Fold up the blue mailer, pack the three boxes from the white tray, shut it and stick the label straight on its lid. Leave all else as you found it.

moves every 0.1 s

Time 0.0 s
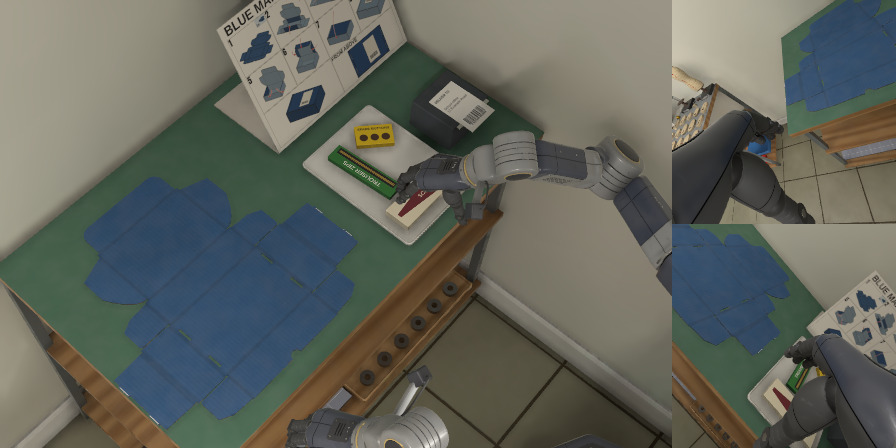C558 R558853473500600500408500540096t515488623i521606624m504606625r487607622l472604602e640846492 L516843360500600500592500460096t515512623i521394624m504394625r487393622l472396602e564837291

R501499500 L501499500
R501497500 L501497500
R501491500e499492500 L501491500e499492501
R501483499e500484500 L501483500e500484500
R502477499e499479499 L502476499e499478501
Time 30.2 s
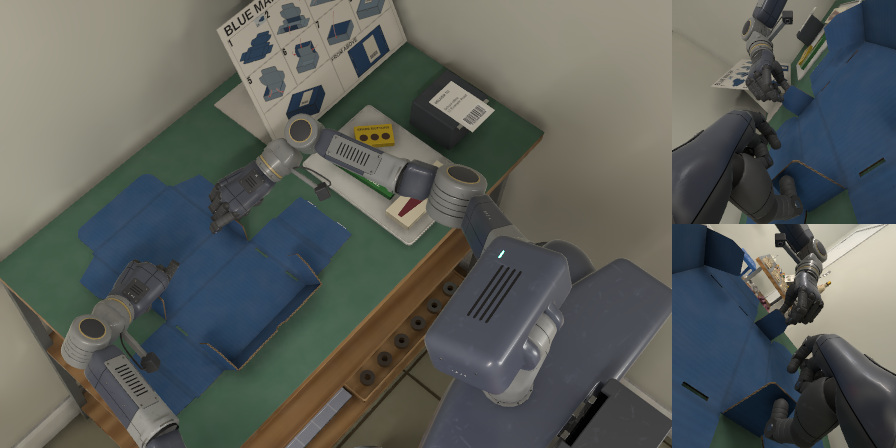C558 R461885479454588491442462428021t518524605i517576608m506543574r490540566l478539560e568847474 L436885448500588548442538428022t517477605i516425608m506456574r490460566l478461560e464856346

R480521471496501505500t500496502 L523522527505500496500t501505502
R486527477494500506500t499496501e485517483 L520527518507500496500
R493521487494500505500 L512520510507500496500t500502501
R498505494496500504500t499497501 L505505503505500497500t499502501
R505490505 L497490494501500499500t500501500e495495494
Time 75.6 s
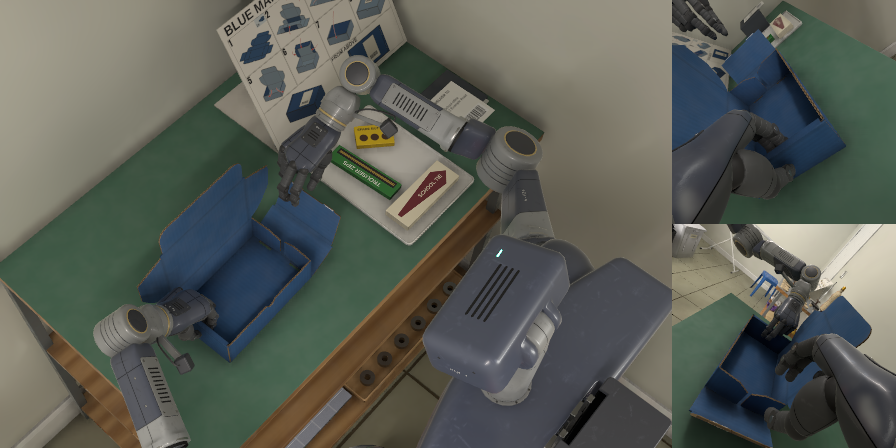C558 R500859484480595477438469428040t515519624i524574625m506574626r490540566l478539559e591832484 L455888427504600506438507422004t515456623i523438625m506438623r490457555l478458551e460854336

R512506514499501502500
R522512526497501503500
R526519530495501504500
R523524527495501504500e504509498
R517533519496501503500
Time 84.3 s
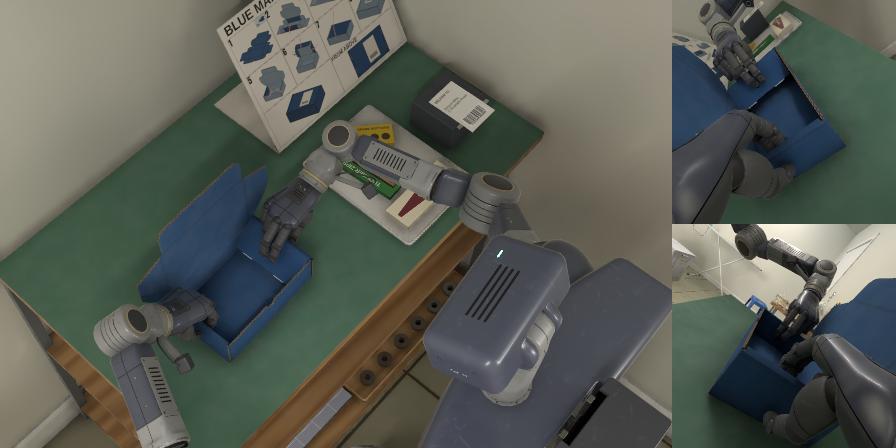C558 R490887470468587461446450432045t515515624i524575625m506575625r490540562l478540556e585854476 L455888427504600506437507422004t515456623i523438625m506438624r490457556l478458551e460854336

Rt500504500r500500505
R500502500i500499500r500500505l500500502
R500506500r500500505e497498501
R500511500r499500505
R500514499501500498500
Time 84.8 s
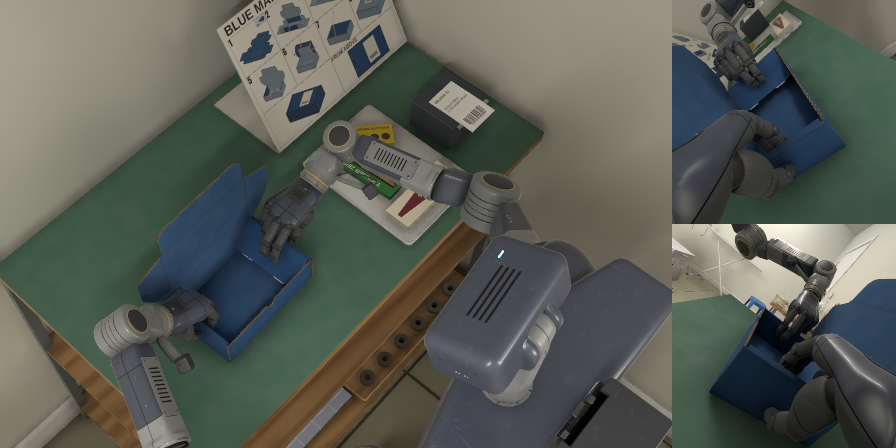C558 R490888470467586461447449432041t515519624i524575626m506575625r490540566l478540559e585854476 L455888427504600506438507422004t515456623i523438625m506438624r490457556l478458551e460854336

R499517498503500496500l501499501
R500517499508499491500
R501517500513499486500
R501516500515500483500r501499504
R502516501516500482500e490477508
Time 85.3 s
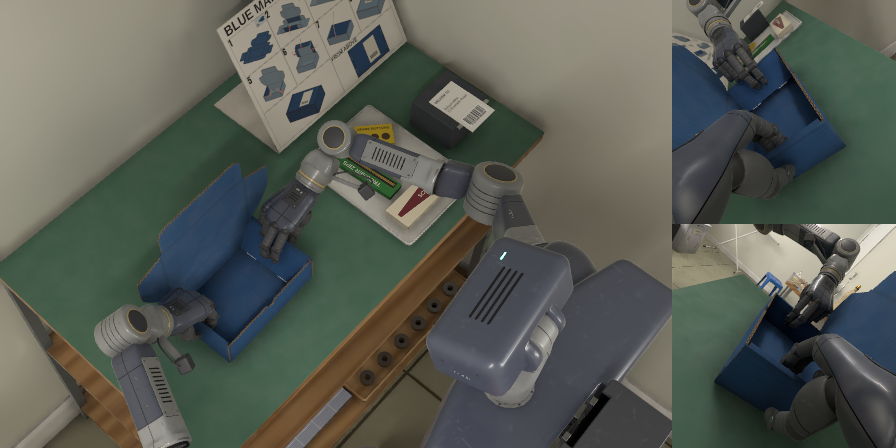C558 R490888471478595479441470425041t515519624i524574625m506575625r490541564l479539560e585848479 L455888427504600506438507422004t515456623i523438625m506438624r490457556l478458551e460854336

R502516501511500487500r501499505e489482506
Re492495501
R502515501499500495500r500499507
R502515501
Rt500502500i500497500m500497500r500500506
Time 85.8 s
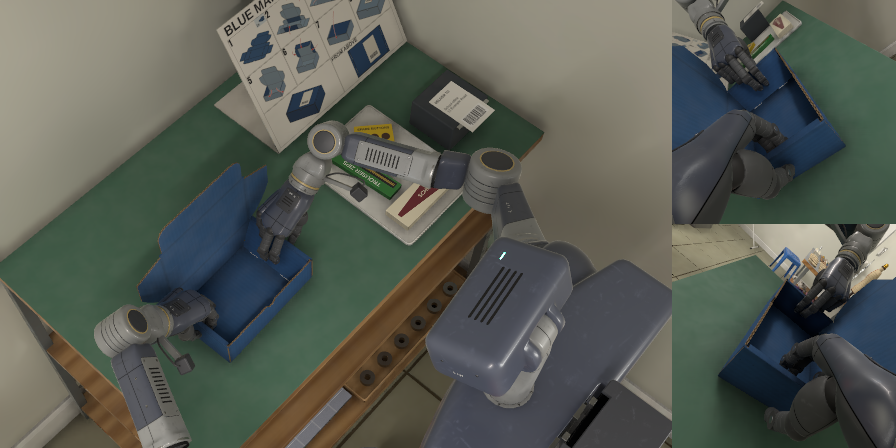C558 R491888472487599489439483423041t515519624i524574625m506575625r490539563l479539560e584842481 L455888427504600506438507422004t515456623i523438625m506437624r490457556l478458551e460854336

R502513500t500504500i500495500m500495500r500500504
R501510500t500504500i500498500m500495500r500501503
R501507500t500504500i500501500m500494500
R501505500498500498500t500504500m500499500
R501504500
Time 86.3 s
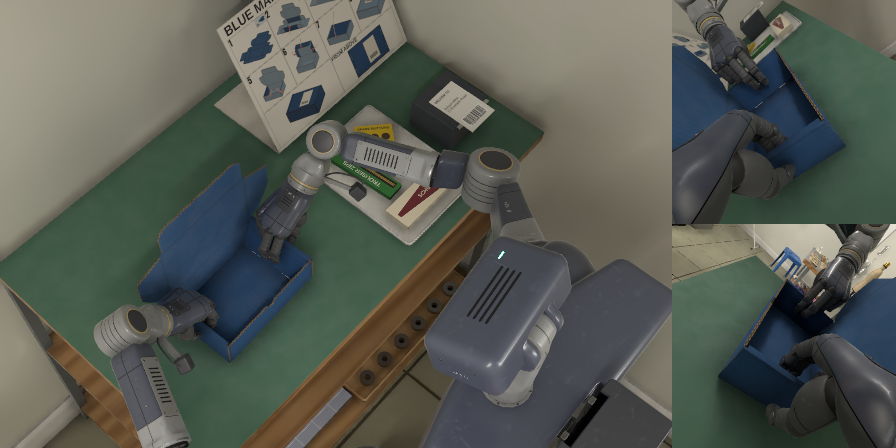C558 R491888472488599489439484423033t515523624i524572626m506570626r491540563l479539560e584842481 L455888427504600506438507422004t515456623i523438625m506438624r490457556l478458551e460854336

R501503500498500498500t500504500
R501503500t500504500
R501503500m500499499
R501502500t500503500
R501501500t500503500
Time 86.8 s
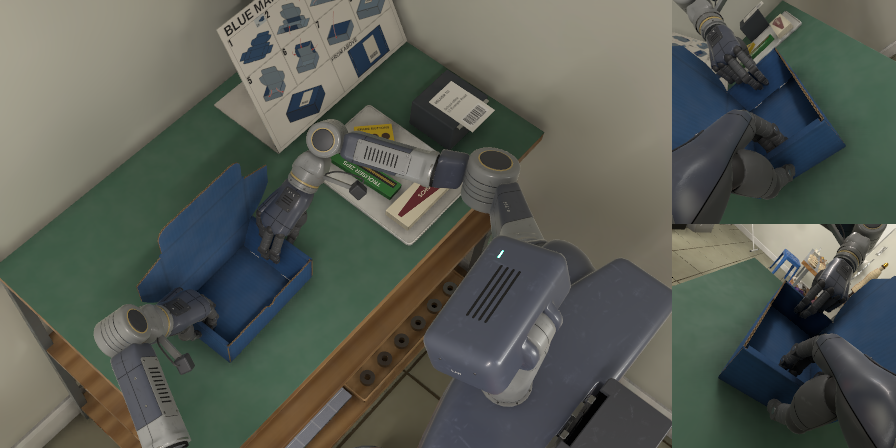C558 R491888472488598487438483423028t515529624i524573626m506572626r491540564l479539560e584842481 L455888427504600506438507422004t515456623i523438625m506438624r490457556l478458551e460854336

Rt500503500
R500501500t499503500
R500500500t499503500m500499500
Rt500503500
R501500500497500502500t500503500
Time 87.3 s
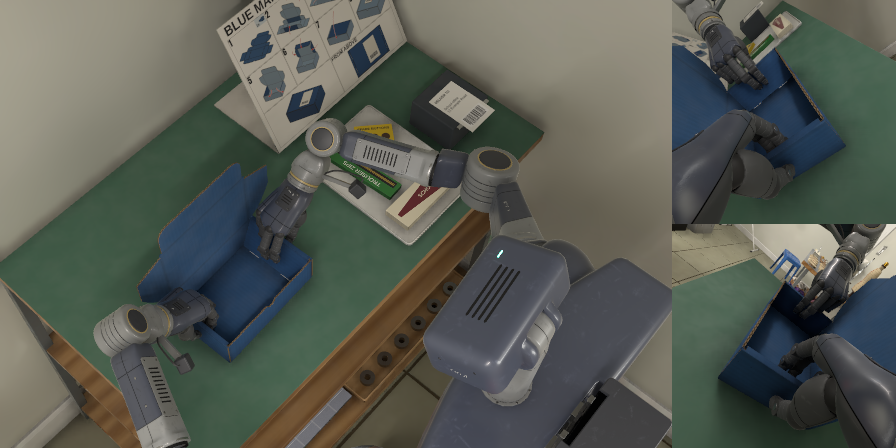C558 R491888472489599487438483423024t515534624i524573626m506572626r491540565l479539560e584842481 L455888427504600506437507422004t515456623i523438625m506438624r490457556l478458551e460854336

R502501501494500504500t500501500
R502501501492500506500t501508497i499494499m500494498r499500500l500500499
R502502501492500506500t502519492i499489497m500488496r500500497l500500497
R502502501494500504500t504530487i498484496m499484494r500500497l501500497
Ri499489497r500500497
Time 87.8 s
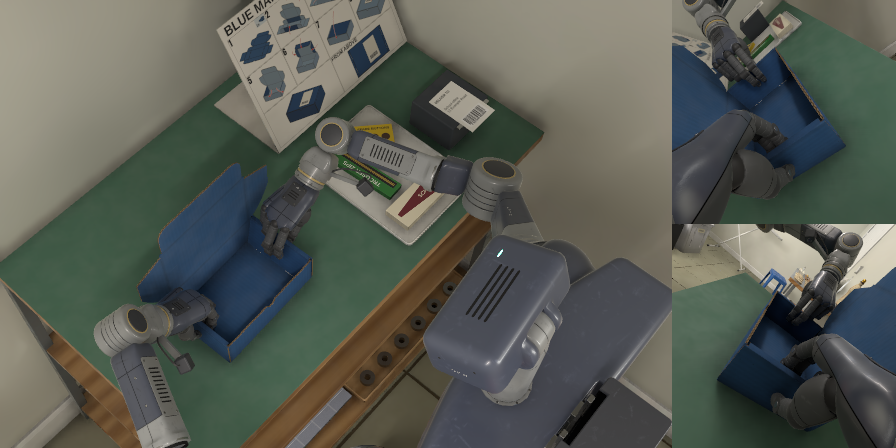C558 R491888472480595476441468426013t515537623i523565624m506565624r490541563l479539557e585848479 L455888427504600506437507422004t515456623i523438625m506438624r490457556l478458551e460854336

Rt504526488m500491497r500500497l501501497
Ri500492498
Rr500500497
R500499499496500503500t503525488i499491498m499490496r500500497l500500498
R500499499492500506500
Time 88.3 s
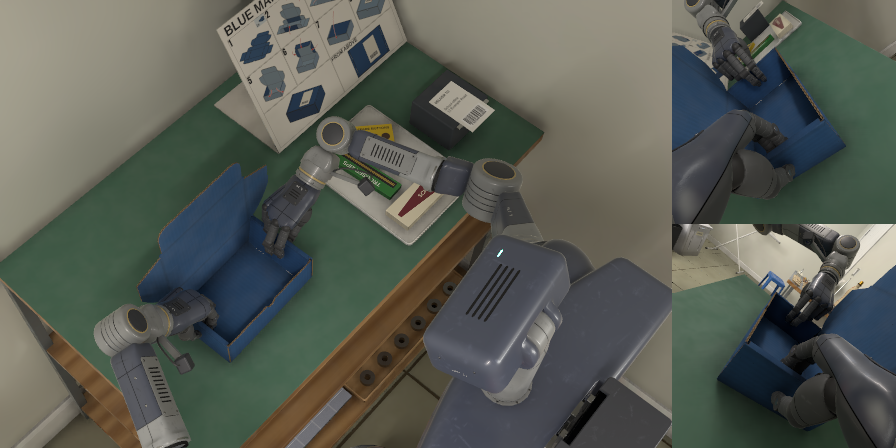C558 R491888472478594474441466427012t515539623i523565624m507565624r490541560l479540554e586849479 L455888427504600506437507422004t515456623i523438625m506438623r490457556l478458551e460854336

R500499498498500501500r500501497l500500498e498500500
R498499496508500494500e496485506
R498499496509500493500
Rt503526488i499489497m500489496r499501499l500501499
hold
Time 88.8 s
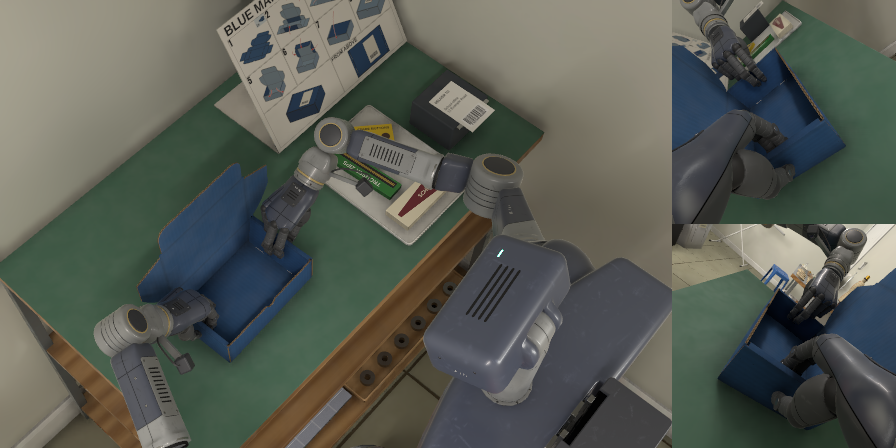C558 R491888472482596479440472425011t515539623i523564624m506565624r490542557l479540552e586846480 L455888427504600506438507422004t515456623i523438625m506438623r490457556l478458551e460854336

hold
R501500500492499506500t503528487r500501499l500501499
R502500501484499512500
R502500502481500514500
R501500500483500513500
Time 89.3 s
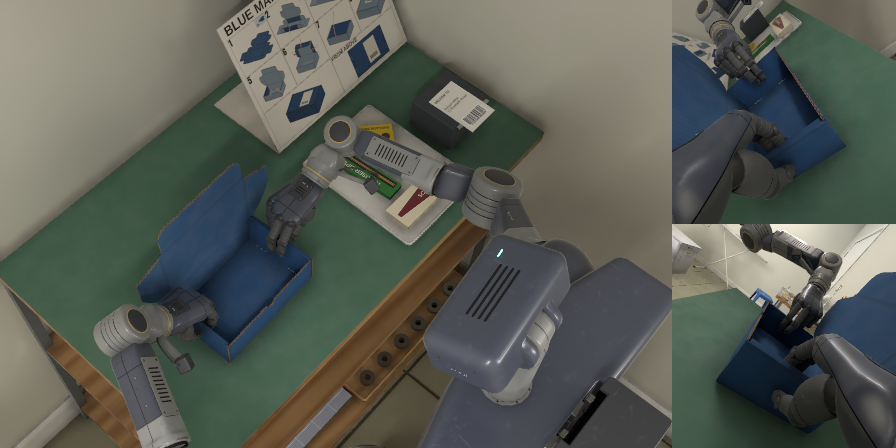C558 R492888473469587462445451432009t515541623i523565625m507565625r490543556l478542551e586853477 L455888427504600506438507422004t515457623i523438625m506438623r490457556l478458551e460854336

R500499498490500508500t503524488m499488495
hold
R499497497
hold
R499497498498499502500
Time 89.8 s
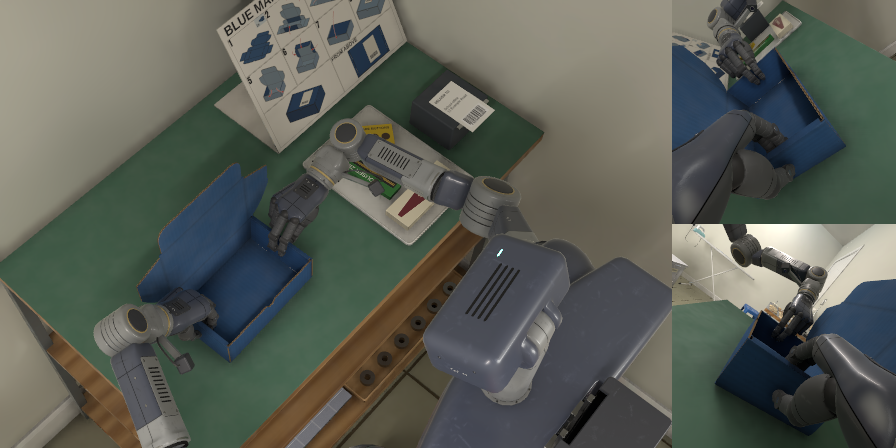C558 R492888473465582456448443436009t515541622i523565625m506564625r490543556l478542551e586856475 L455888427504600506437507422004t515457623i523438625m506438623r490457556l478458551e460854336

hold
hold
R500497498500500501500
R501498500501500499500
R502498501503499498500
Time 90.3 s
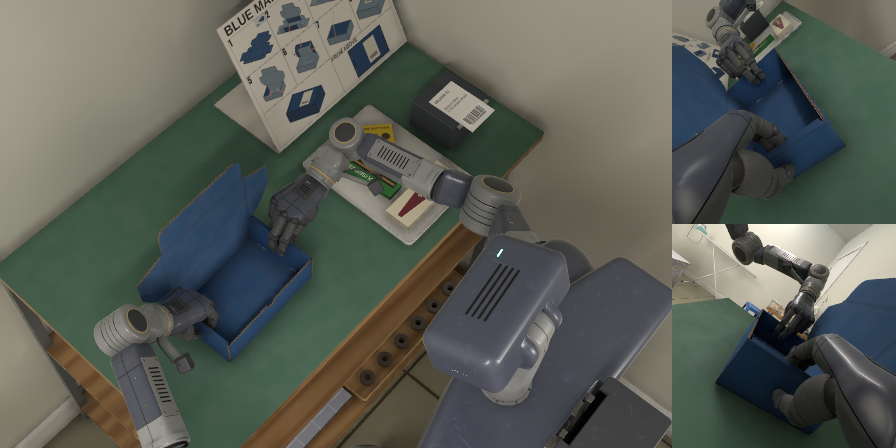C558 R492889473466584458447446435009t515542622i523565625m506565625r490543556l478542551e586855476 L455888427504600506437507422004t515456623i523438625m506438623r490457556l478458551e460854336

R503499502504499498500t503523489i498488496
R503499502502500499500
R502499502
Re500496502
hold
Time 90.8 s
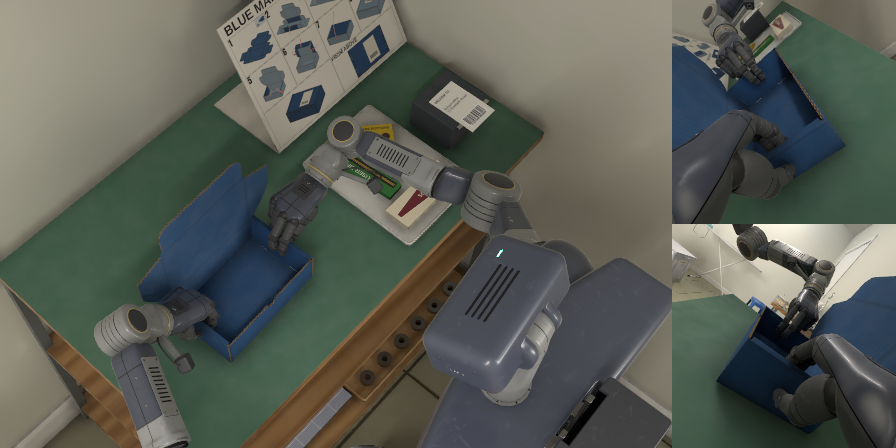C558 R492889473468586460446449433008t515542622i523565625m506565625r490543556l478542551e586853477 L455888427504600506437508422004t515456623i523438625m506437623r490457556l478458551e460854336

hold
R500498499509500493500
R498496497518500486500
R498496496521500484500t503522490i499487496m499487494
R497497495522500483500e489467510
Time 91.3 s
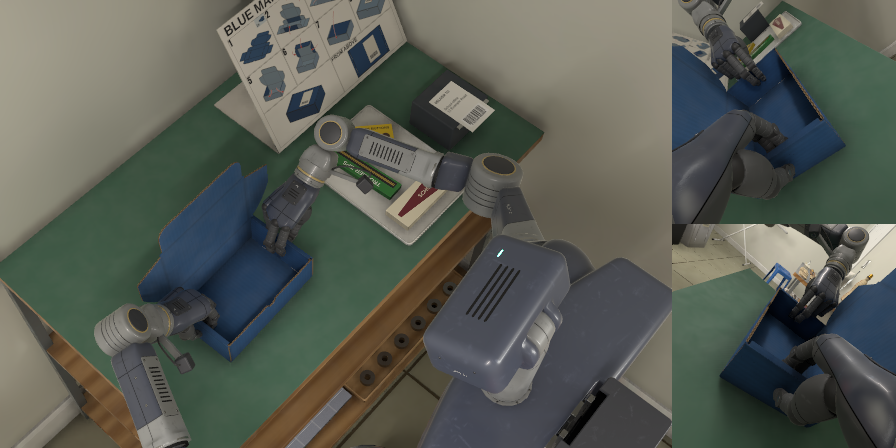C558 R492888473486598483439479424007t515543622i523564624m506564624r490543555l478542550e585845480 L455888427504600506437507422004t515456623i523438625m506437623r490457556l478458551e460854336

R497498495522500483500e484464508
R498499496519500485500e482470504
R500500500503500498500t504524488m500489496e497496500
R503501503486500511500e512522497
R504502505478500517500t504526487i499491497m500491497
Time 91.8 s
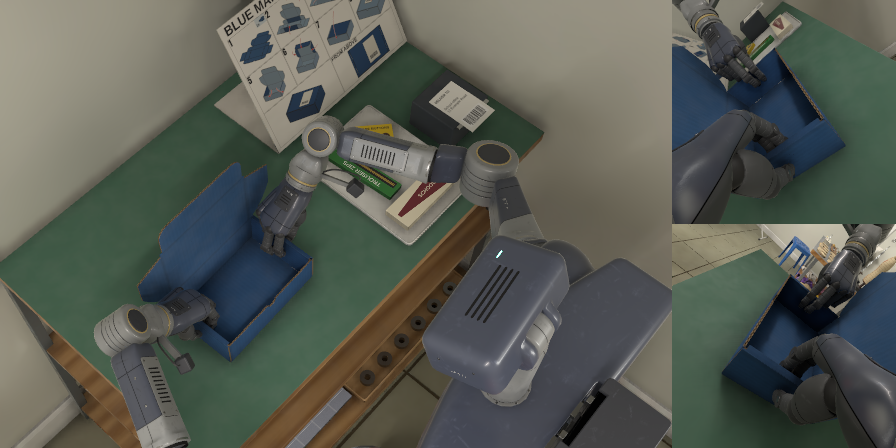C558 R492887473491599489438486423005t515542623i523562624m505562623r490543555l478542550e583839482 L455888427504600506437508422004t515456622i523438625m506437623r490457556l478458551e460854336

R504502504479500517500
R502502502487500510500
R500500500494500504500t503523489i499489496m500489495
Rt503521490m500487495
hold
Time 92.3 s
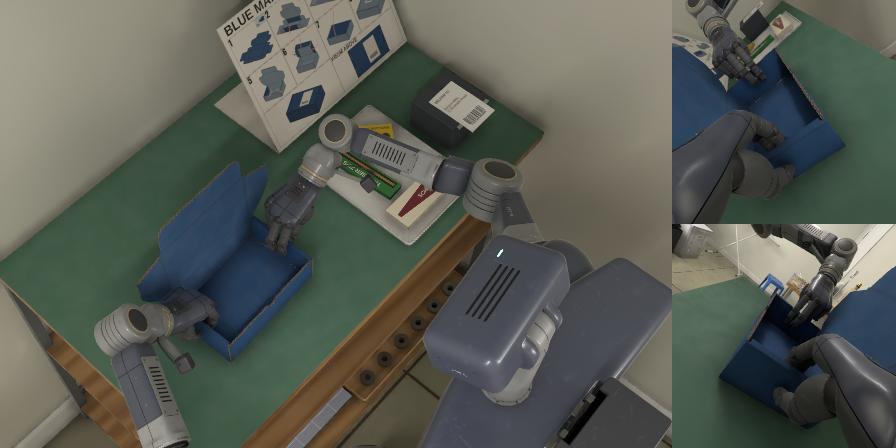C558 R492888474479594473441466426004t515544622i523563624m506563625r490543556l478542550e586848479 L455888427504600506437507422004t515456622i523438625m506437623r490457556l478458551e460854336

R499500498500501500500
R499504497503500498500
R498508496506500495500
R497511495507500494500e494492502
R498514495508500493500e492491503
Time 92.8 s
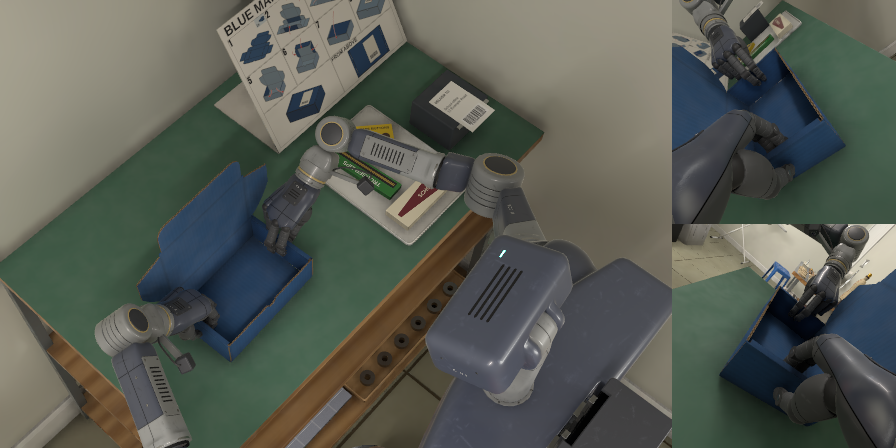C558 R492888474483597482439475425004t515544622i524563624m506563625r490543555l478542550e586845480 L455888427504600506438507422004t515456622i523438625m506437623r490457556l478458551e460854336

R498515495510499491500t503523488m499488494
R497515495511499489500
R498510495508499491500
R498506495505499494500 Lt505474486i498513495
R498505495
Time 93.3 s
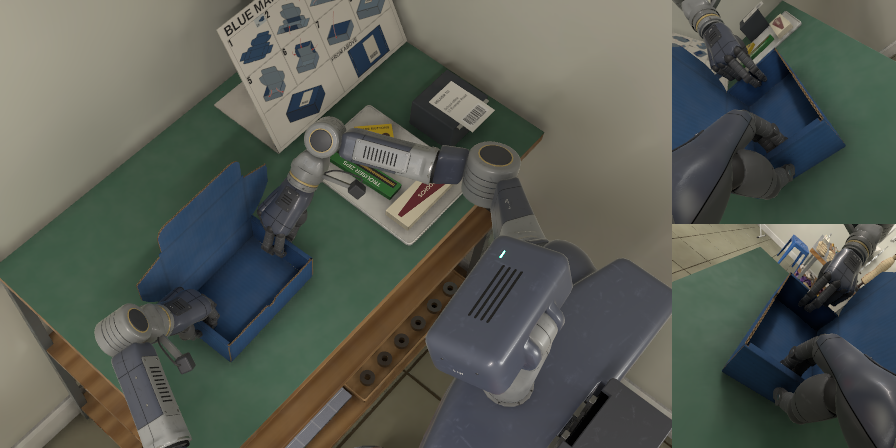C558 R492888473493600495437492423004t515544622i523562624m506563624r490543554l478542550e583839482 L455888427504600506437507422004t515456623i523438624m506437623r490457556l478458551e460854336

hold
hold
Rt504524488i498490497m500490496
Rt503519492i499493498m500492497 Lt503480490i499510497m500506498
Rt501506497i500498499m500497499 Lt501493497i500503499m500502499
Rt500499500i500501500m500501500 Lt500501500i500499500m500499500
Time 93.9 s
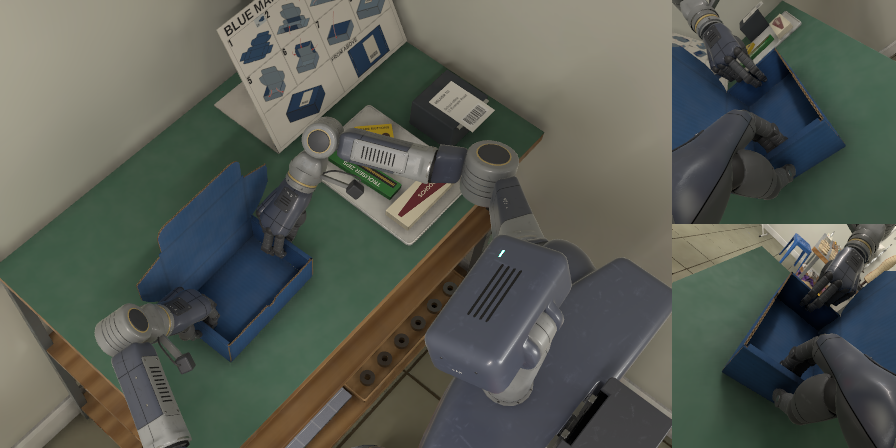C558 R492888473495600495438493422005t515542622i523562624m506562624r490543555l478542550e583839482 L455888427504600506437507422005t515457623i523437624m506437623r490457556l478458551e460854336

Rt500498500i500502500m500502500 Lt500502500i500498500m500498500
R500505498500500499500t500498500i500504500m500504500 Lt500503500i500497500m500497500
R500504498t500498499i500505500m500505500 Lt500503500i500496500m500496500
Rt500481501i501514501m500513501r500498505l500499503 Lt500519501i500490501m500490501r500503503l501502504
Rt500468501i501522502m500520502r500496507 Li500492501m500492502r500502508l500501503
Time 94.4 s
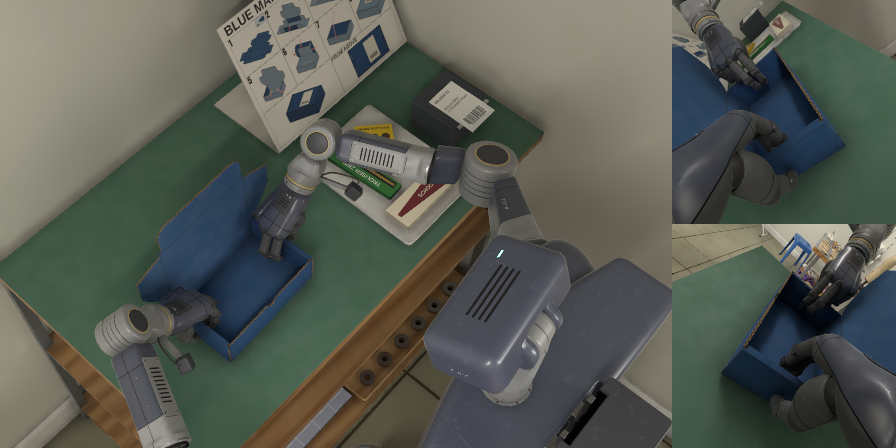C558 R491888472495600495438493422029t515529624i524573624m506573624r490542557l478541552e582839482 L455888427504600506437507422026t515469624i523429625m506429624r490459556l478460553e460854336

Rt501463500i500524501m500524501r500499508l501498506 Lt500514501i501497500m500497501r500502507l501502506
Rt500473500i500524500m500523500r500499507l501499503 Lr500500511l500500503
Rt500487500i500514500m500513500r500499507 Li500501500m500501500r500500510l500500503
Ri500504500m500505500r500500508l500500502 Lr500499509l500500502
Rr500500509 L501505500r500498507
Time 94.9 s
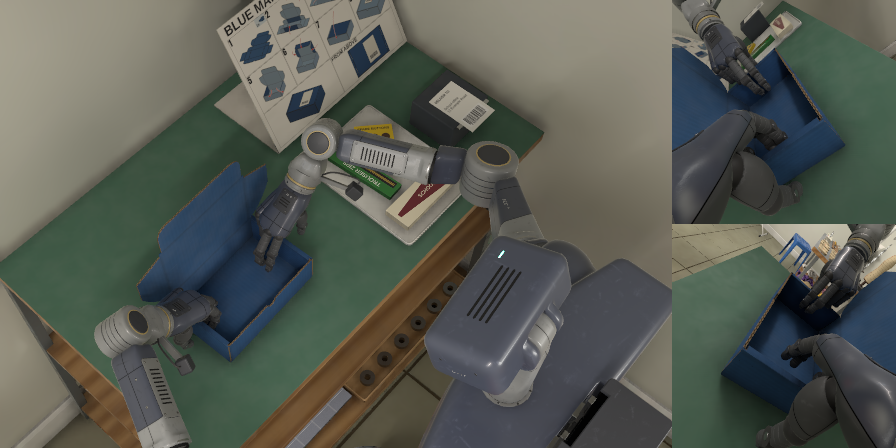C558 R491888472494600495437492422087t515496624i524599626m506598625r490539565l478539557e582839482 L455888427504600507438508422036t515479624i523428625m506428625r490461566l478460558e460854335

Rr499501508
Rr499502508l500500502 Ll501501502
R500505499 L501505500
R500501498500501498500 L501500500499499499500r499499504
R503482497500509497500e509488505 L502484500505492498500
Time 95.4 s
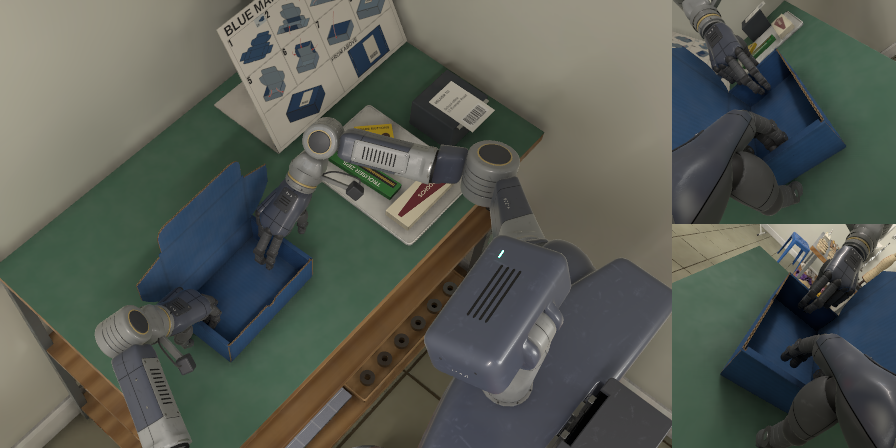C558 R492887472495600495435493424086t515496624i524598626m506597625r490540571l478539559e583839482 L455887427504600508439509421036t515479624i523428625m506428625r490459570l479461560e461854335

R508462496500518497500e523479508 L503465499512484497500
R523456493500523498500r500500499e540477508 L503452493515480496500r500501498
R538464490500524499500r500500496e552479505 L501452487516480497500r500501497
R547479492500523499500e560485499 L494458480516480497500r500501497
R551492495500523499500e562490492 L488464474516480497500r500500498
